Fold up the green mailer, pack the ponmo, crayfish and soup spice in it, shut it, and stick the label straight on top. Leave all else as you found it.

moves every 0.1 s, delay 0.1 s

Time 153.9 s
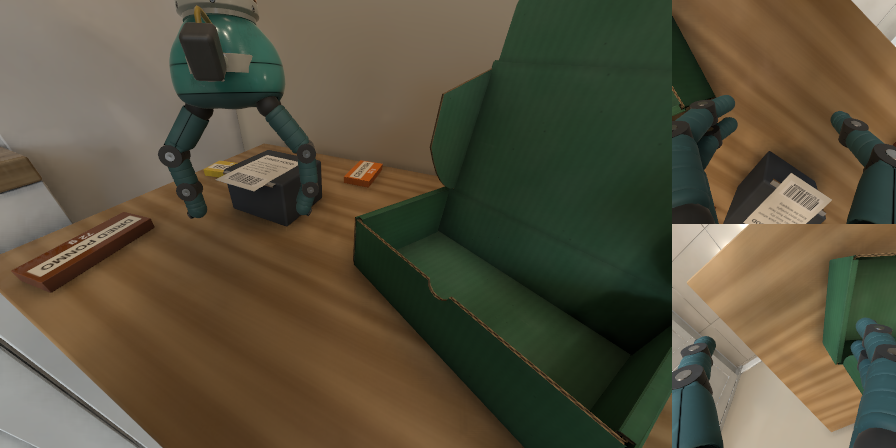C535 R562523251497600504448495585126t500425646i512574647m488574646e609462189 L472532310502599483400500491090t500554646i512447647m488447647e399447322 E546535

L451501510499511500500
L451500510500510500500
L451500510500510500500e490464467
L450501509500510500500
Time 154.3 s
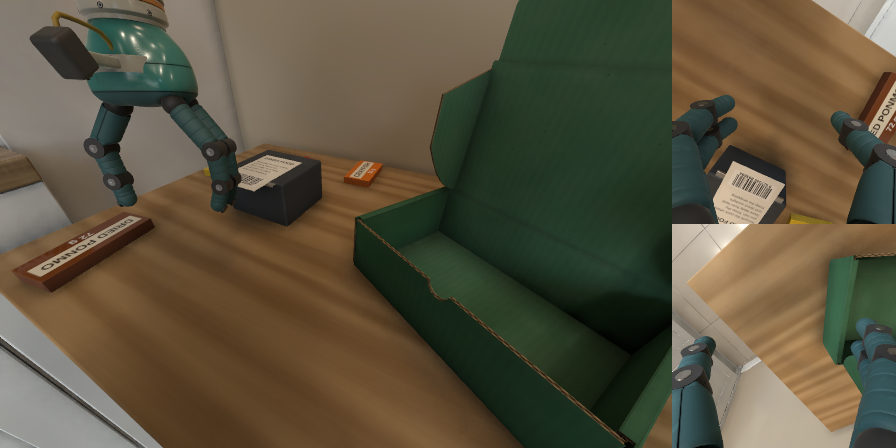C535 R562523251497600504448495585126t500425646i512574647m488574646e609462189 L453533314500598483400500505090t500554646i512447647m488447647e394431311 E546535

L450501510500510500500
L450501510500511501500
L451501510500511500500
L451501509500511500500
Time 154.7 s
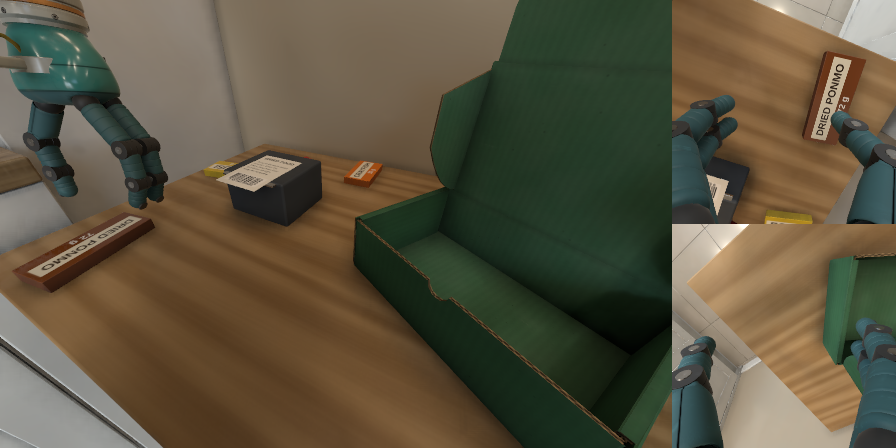C535 R562523251497600504448495585126t500425646i512574647m488574646e608462189 L428533318496598483403500522090t500554646i512447647m488447647e391419296 E546535

L464500507501508500500
L484500503
L497500501500501501500
L501500500
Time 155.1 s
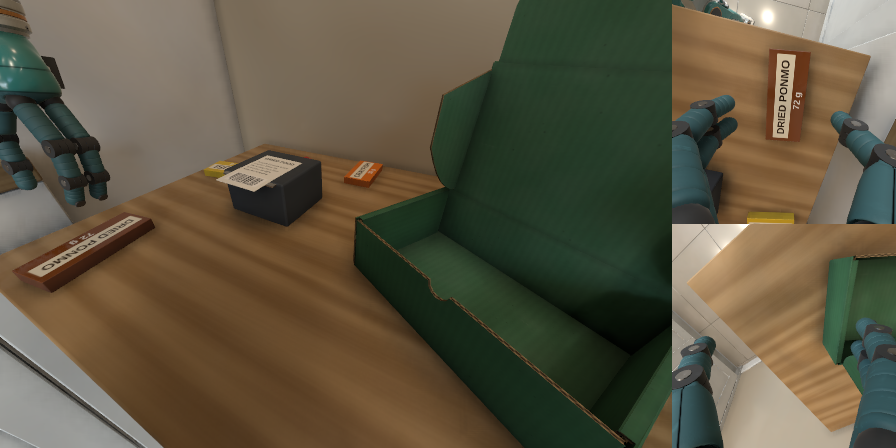C535 R562523251497600504448495585126t500425646i512574647m488574646e609462189 L415533321495599484405500531090t500554646i512447647m488447647e391417293 E546535

Lt500498500
L500511500500501500500t500494500i500505500m500505500
L499527500500502500500t500495500
L498536500i500505500m500505500
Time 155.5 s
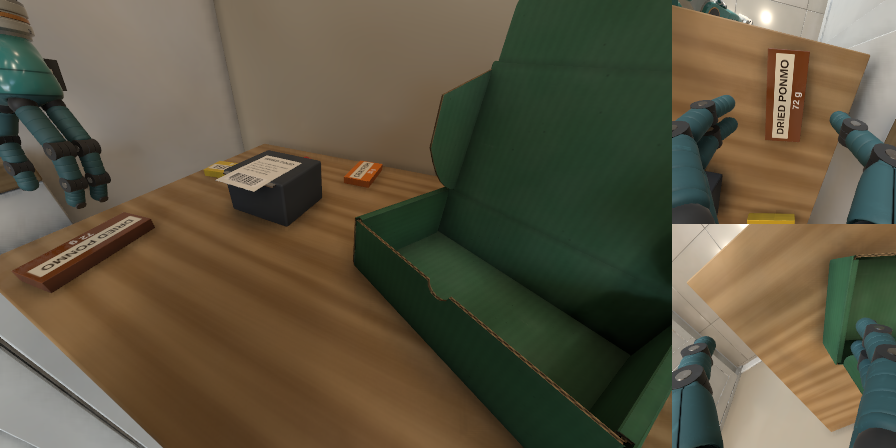C535 R562523251497600504448495585126t500425646i512574647m488574646e608462189 L415537321494598484405500532084t500551646i512449647m488449647e391420298 E546535

L499535500500501500500i500505500m500505500
L499531500t500499500i500505500m500505500
L500527500t500498500
L500518500t500497500
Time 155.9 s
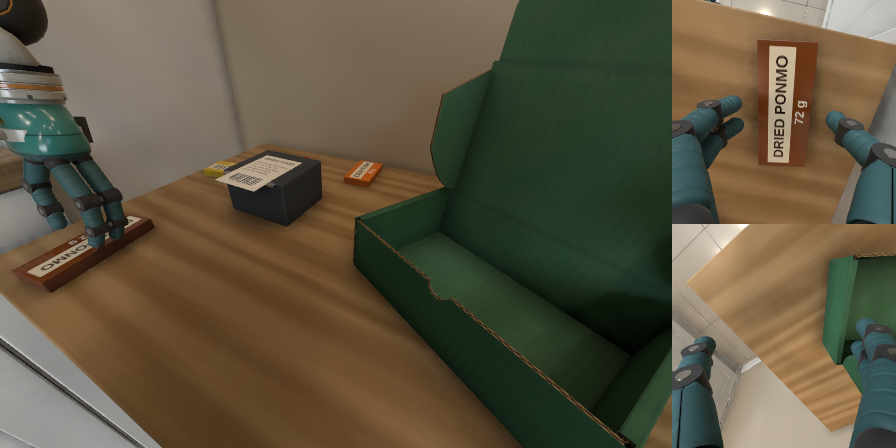C535 R562523251497600504448495585126t500425646i512574647m488574646e608462189 L415550321494598483406500533078t500549646i512454647m488454647e392427305 E546535

L500508500t500501500
Lt500497500i500504500m500504500
Lt500493500i500506500m500507500
Lt500491500i500508500m500508500
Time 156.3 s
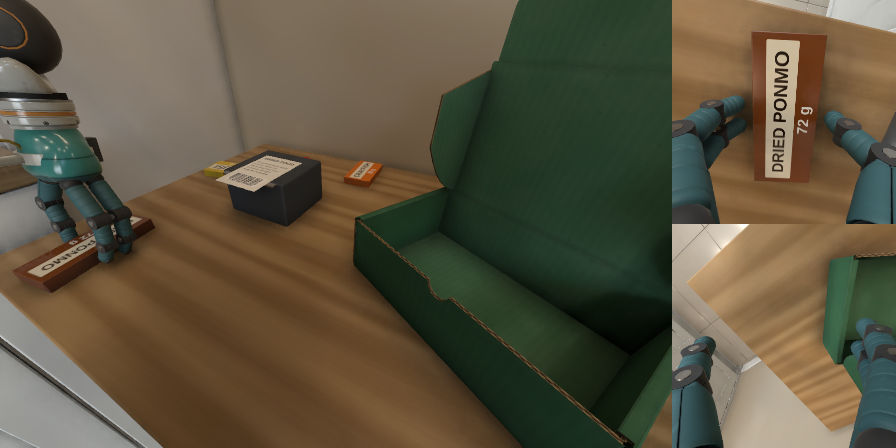C535 R562523251497600504448495585126t500425646i512574647m488574646e608462189 L415555321494598483406500534072t500547646i512457647m488456646e392431308 E546535

Lt500491499i500507499m500510499
Lt500490499i500509499m500512500
Lt500490498i500510499m500513499
L499500500t500490498i500510499m500511499
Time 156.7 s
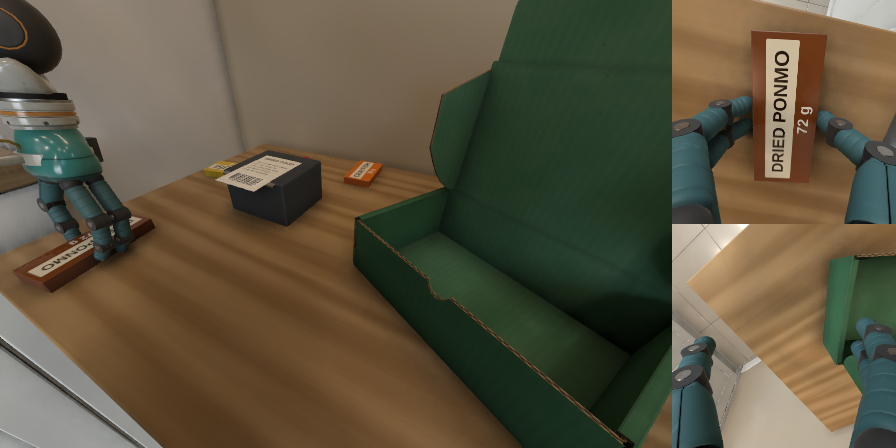C535 R562523251497600504448495585126t500425646i512574647m488574646e608462189 L415555321495598483406500534056t500537645i512465646m488463646e392431308 E546535

Lt500490498i500511498m500510499
hold
Li500510499
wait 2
L500495500
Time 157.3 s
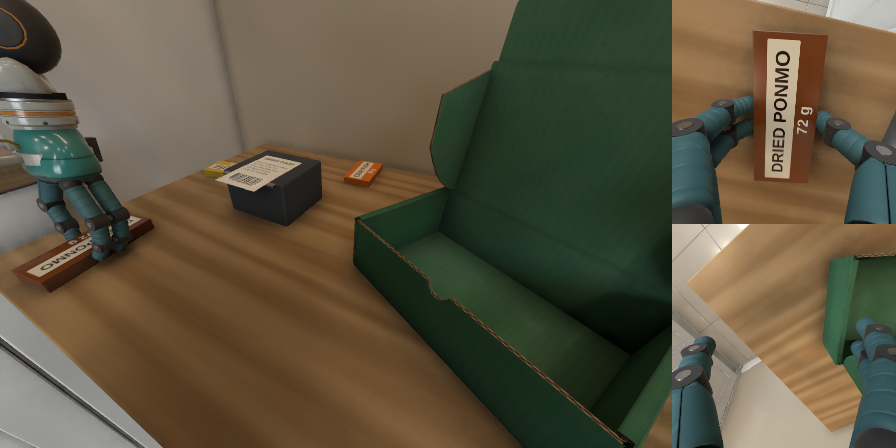C535 R562523251497600504448495585126t500425646i512574647m488574646e608462189 L415555321494598483406500534052t500536645i512467647m488466646e392431308 E546535

L500486500
L500475500
L500465500
L500459500
